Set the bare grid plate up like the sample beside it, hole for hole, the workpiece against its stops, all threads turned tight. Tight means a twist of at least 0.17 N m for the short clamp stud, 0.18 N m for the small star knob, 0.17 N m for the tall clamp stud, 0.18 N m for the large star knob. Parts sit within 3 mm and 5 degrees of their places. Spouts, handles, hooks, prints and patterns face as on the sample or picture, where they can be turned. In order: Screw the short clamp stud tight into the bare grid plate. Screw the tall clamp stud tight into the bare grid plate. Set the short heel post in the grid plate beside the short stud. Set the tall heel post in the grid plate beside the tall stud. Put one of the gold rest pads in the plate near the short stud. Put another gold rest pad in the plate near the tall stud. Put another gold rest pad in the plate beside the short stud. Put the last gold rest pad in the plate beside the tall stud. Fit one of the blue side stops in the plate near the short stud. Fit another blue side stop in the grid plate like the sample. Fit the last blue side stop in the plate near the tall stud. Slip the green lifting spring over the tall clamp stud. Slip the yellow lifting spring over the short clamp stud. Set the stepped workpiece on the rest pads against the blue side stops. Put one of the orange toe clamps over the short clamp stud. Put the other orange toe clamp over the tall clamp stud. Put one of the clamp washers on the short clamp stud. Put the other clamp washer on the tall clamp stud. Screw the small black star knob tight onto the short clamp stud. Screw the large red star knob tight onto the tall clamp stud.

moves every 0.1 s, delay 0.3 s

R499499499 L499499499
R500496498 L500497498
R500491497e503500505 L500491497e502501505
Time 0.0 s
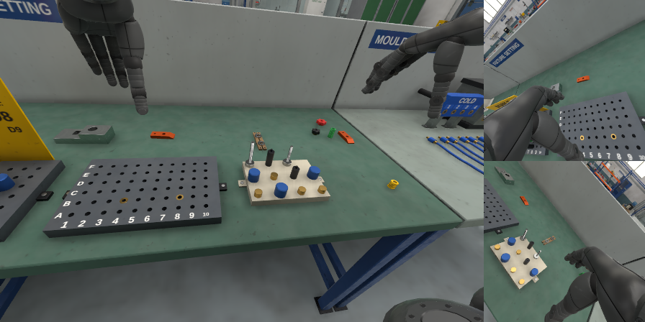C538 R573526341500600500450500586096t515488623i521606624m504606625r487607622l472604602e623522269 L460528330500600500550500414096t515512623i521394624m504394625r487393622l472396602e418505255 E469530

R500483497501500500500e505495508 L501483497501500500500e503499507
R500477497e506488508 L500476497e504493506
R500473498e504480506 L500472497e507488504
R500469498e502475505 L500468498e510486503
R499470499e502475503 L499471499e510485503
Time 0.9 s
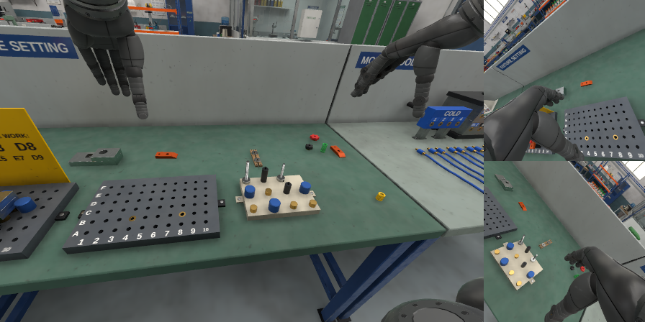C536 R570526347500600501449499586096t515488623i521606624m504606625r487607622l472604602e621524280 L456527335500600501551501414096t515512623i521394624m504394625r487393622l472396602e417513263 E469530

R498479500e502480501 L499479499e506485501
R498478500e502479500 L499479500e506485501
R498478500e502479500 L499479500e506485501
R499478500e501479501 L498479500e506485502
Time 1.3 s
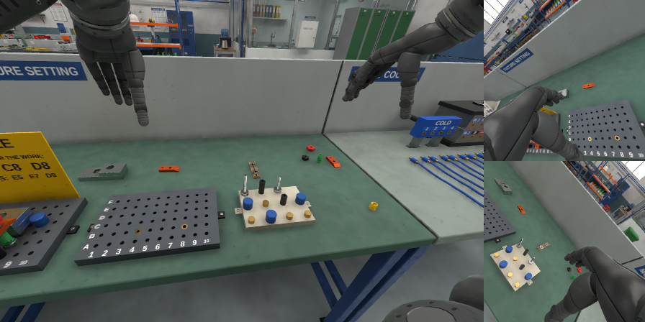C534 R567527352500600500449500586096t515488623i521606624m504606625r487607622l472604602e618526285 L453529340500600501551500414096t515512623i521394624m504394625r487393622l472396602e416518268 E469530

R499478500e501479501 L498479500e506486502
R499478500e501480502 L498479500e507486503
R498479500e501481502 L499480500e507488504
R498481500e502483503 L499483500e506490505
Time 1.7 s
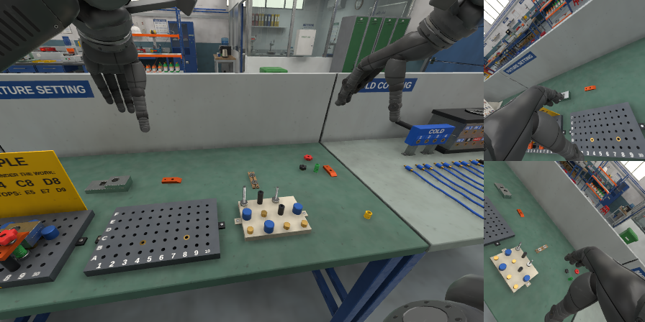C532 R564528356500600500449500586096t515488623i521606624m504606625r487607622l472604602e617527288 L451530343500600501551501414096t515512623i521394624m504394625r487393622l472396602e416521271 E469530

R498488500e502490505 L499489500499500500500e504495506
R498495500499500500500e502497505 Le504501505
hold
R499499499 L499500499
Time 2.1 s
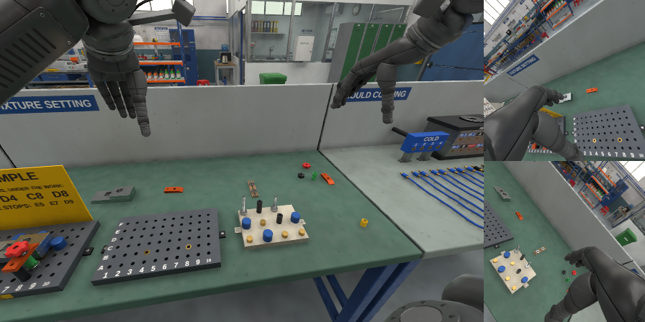C531 R563529358500600500449500586096t515488623i521606624m504606625r487607622l472604602e615528291 L449532346500600501551501414096t515512623i521394624m504394625r487393622l472396602e417526274 E469530

hold
hold
hold
B504499494
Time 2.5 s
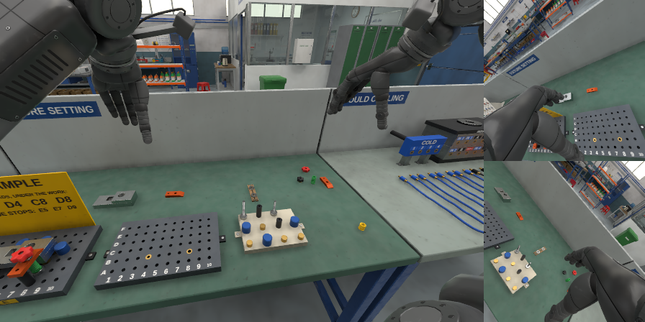C531 R562532359500600499449500586096t515488623i521606624m504606625r487607622l472604602e616530293 L449534347500600500551500414096t515512623i521394624m504394625r487393622l472396602e417530276 E469530

B513497479
B525494460
B534492446
B537492444
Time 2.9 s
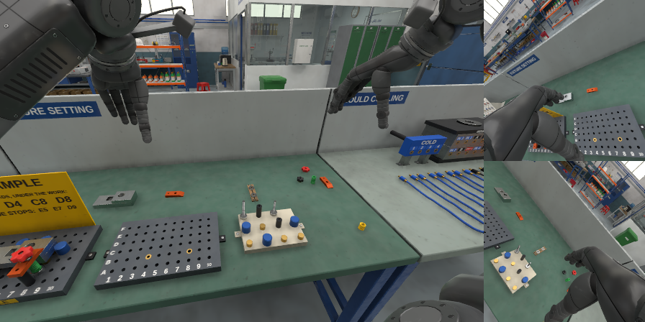C531 R562531359500600500449500586096t515488623i521606624m504606625r487607622l472604602e615530293 L449534347500600500551500414096t515512623i521394624m504394625r487393622l472396602e417529277 E469530

B533493450
B523495465
R500496493501500500500
hold
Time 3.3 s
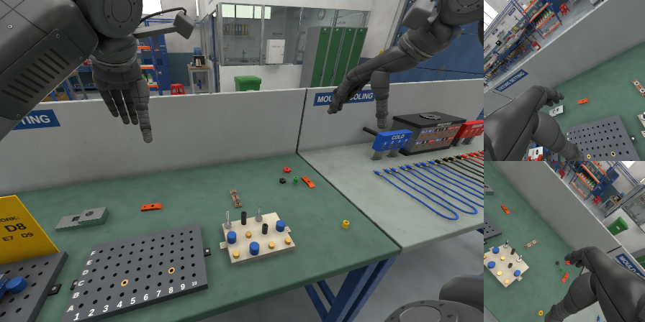C531 R562531360500600499449500586096t515488623i521606624m504606625r487607622l472604602e615530293 L449534347500600500551500414096t515512623i521394624m504394625r487393622l472396602e417529277 E469530

hold
hold
hold
hold
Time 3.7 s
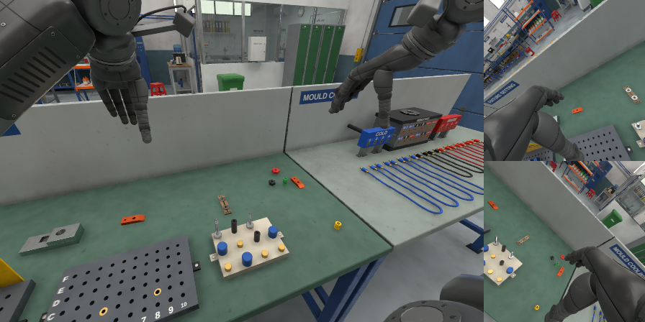C531 R563531358500600499449500586096t515488623i521606624m504606625r487607622l472604602e616530291 L449534346500600499551499414096t515512623i521394624m504394625r487393622l472396602e417529274 E469530

hold
hold
hold
hold
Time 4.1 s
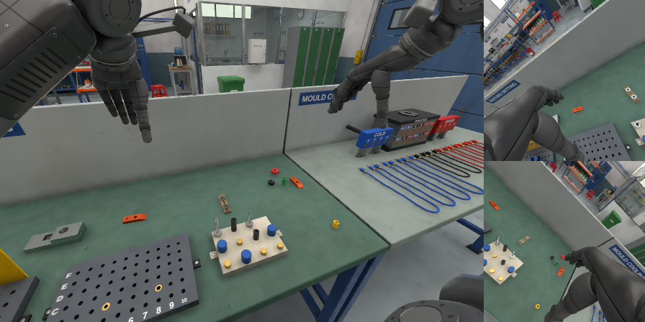C531 R562531359500600500449500586096t515488623i521606624m504606625r487607622l472604602e616530293 L449534347500600500551500414096t515512623i521394624m504394625r487393622l472396602e417529277 E469530

E510505
E535516
E569532
E601547
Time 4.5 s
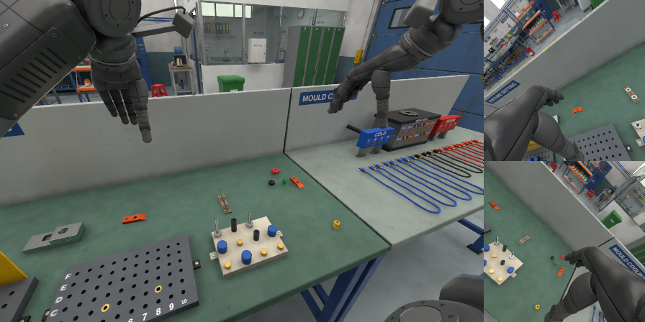C531 R562531359500600500449500586096t515488623i521606624m504606625r487607622l472604602e615530293 L449534347500600500551500414096t515512623i521394624m504394625r487393622l472396602e417529276 E469530

E621556
R499499499 L499499499 E622556
E605548
E572533
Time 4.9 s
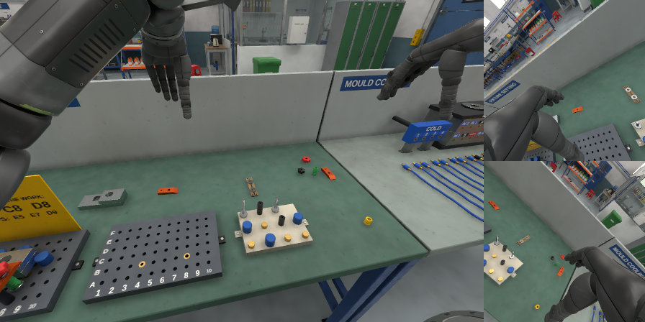C535 R582530348500600500464500593096t515488623i521606624m504606625r487607622l472604602e624528274 L468532354500600500536500407096t515512623i521394624m504394625r487393622l472396602e425528290 E479535

hold
hold
hold
hold
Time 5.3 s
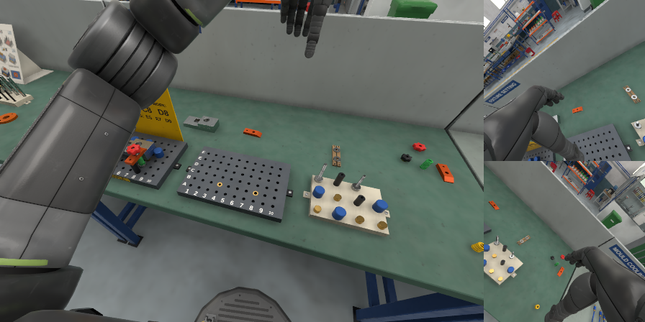C549 R629526294500600500515500599096t515488623i521606624m504606625r487607622l472604602e629525209 L533528356500600500485500401096t515512623i521394624m504394625r487393622l472396602e464524322 E509548

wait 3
Rm500497500
Ri498500500m500480498r500487501l500497502
Ri496500500m501453483r500460494l502476507
Ri495500500m502444459r502439468l506444494
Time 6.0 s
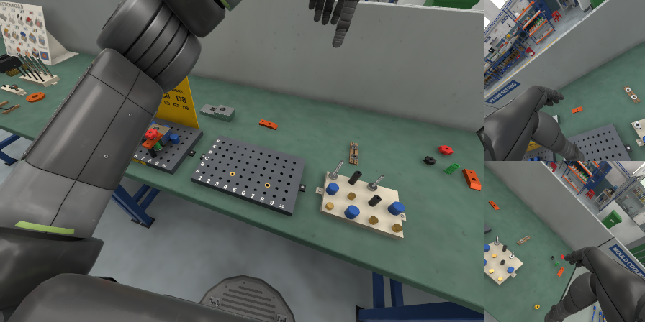C550 R632525287500600500520500598096t515488623i521606624m504606625r487607622l472604602e627524202 L540528354500600500480500402096t515512623i521394624m504394625r487393622l472396602e469523324 E512550

Rm502459454r503448451l507438465
Ri498500500m502483466r502474452l505460454
Rr501494473l502489463
Rm500499495l500500487
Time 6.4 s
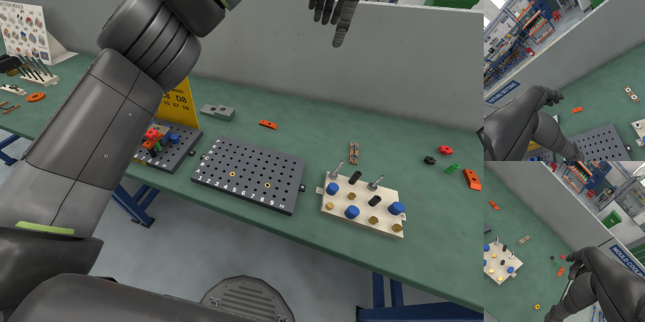C550 R632525287500600500520500598076t515488623i517605624m505552598r488554605l475563606e627524202 L540528354500600500480500402096t515512623i521394624m504394625r487393622l472396602e469523324 E512550

Rl501500497
Rr500500499l501500498
R500501501l501500498
R501503501500501501500
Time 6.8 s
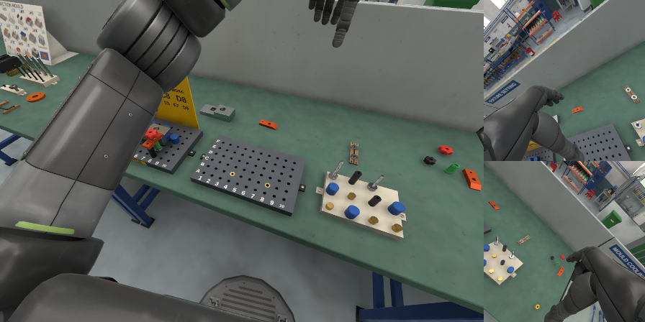C550 R632525287500600500520500598072t515488623i516605624m506543574r490540567l479538562e627524202 L540528354500600500480500402096t515512623i521394624m504394625r487393622l472396602e469523324 E512550

R503507502500502502500l500501499e502506499
R505510502501503502500e502508498
R506513504501503502500e503511498
R506516505501503503500e504514500
R506519507501503504500e504514500
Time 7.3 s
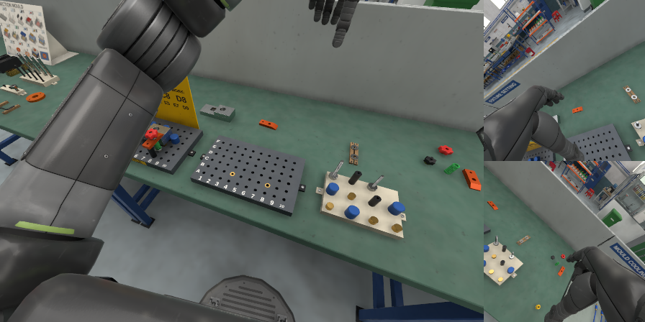C550 R633528287498600500522500598072t515488623i516605624m506543574r490540566l479538560e627525202 L540528354500600500480500402096t515512623i521394624m504394625r487393622l472396602e469523324 E512550

R507523509501503504500e505516502
R506526511501503504500
R504528513501503505500
R502530515501503505500e505519504
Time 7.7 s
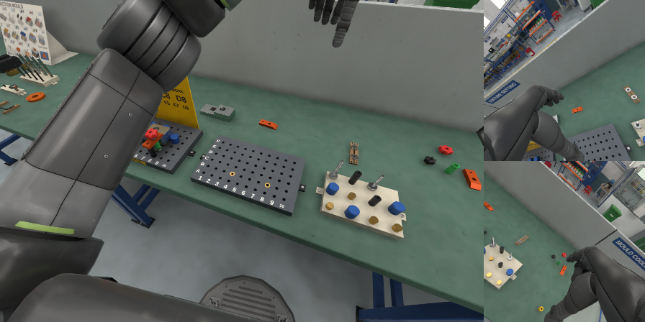C550 R636535290493600502526500597072t515488623i516605624m506543574r490540566l479539560e628530202 L540528354500600500480500402096t515512623i521394624m504394625r487393622l472396602e469523324 E512550

R499531518500502504500e506520508
R496533521500501504500e506519510
R492533523501500504500e506518512
R489533525501500504500e506518514
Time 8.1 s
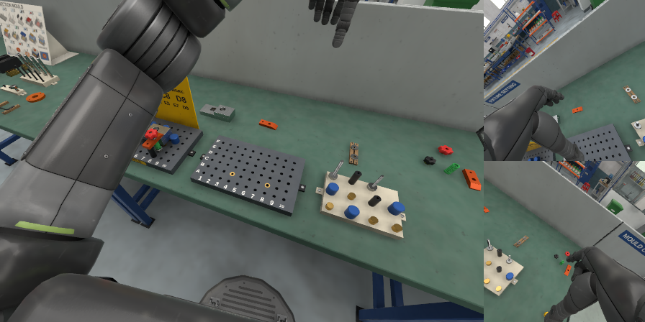C550 R638546295487599503530501595072t515488623i516605624m506543574r490540566l479539560e630536203 L540528354500600500480500402096t515512623i521394624m504394625r487393622l472396602e469523324 E512550

R485531527500499503500e506516516
R481531528500498502500e506512518
R477530528500497501500e504510518
R475528528500496500500e504510520
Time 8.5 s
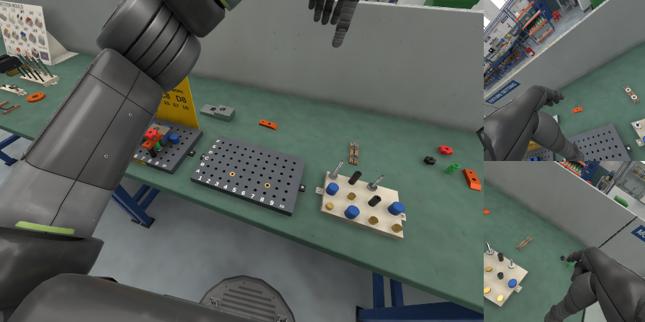C550 R635560304481598504530502595072t515488623i516605624m506543574r490540566l479539560e633544208 L540528354500600500480500402096t515512623i521394624m504394625r487393622l472396602e469523324 E512550

R473526528500496500500e504509522
R472523527501495499500e502503521 Le501499499
R470521525501495498500e502499520 Le501499499
R469518523501494497500e501496520 Le502501499
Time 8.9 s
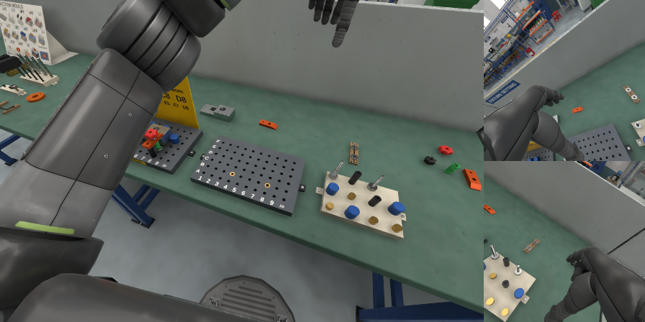C550 R627572315480598502526503597072t515488623i516605624m506543574r490540566l479539560e635549216 L540528354500600500480500402096t515512623i521394624m504394625r487393622l472396602e469523324 E512550

R469518520500494496500e501495521 Le503501499
R472516517500494495500e500493519 Le503502499
R475514514500495495500e498492517
R478512512500495495500e499490516 Le501500499
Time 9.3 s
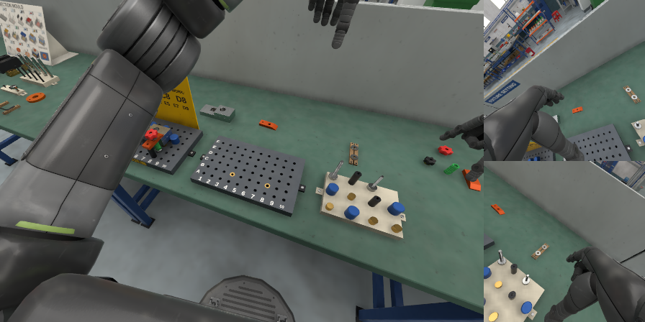C550 R616580325482598502519502598072t515488623i516605624m506543574r490540566l479539560e636550224 L540528354500600500480500402096t515512623i521394624m504394625r487393622l472396602e469524324 E512550

R480511509500495495500e498489514
R482510507500495495500e498488512
R485508505500496495500e498490511
R488506504500497496500e498488508
